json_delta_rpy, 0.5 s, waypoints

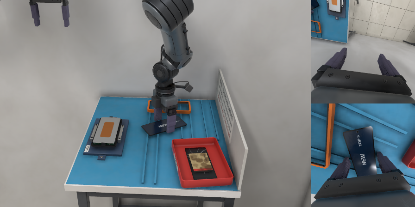R 256 -472 19, 0 0 -100, -86 -51 0, 81. L 387 -65 340, 0 0 -100, 0 100 0, 94. Base. Camera -737 -472 655, 87 3 -49, 4 -100 2

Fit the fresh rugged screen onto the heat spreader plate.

{"right": {"position": {"x": 0.4, "y": -0.8, "z": -0.1}, "grip": 0.68}, "left": {"position": {"x": 0.2, "y": -0.3, "z": -0.3}}, "base": {"forward": -0.1, "left": -0.1, "turn_left": 0.0}}
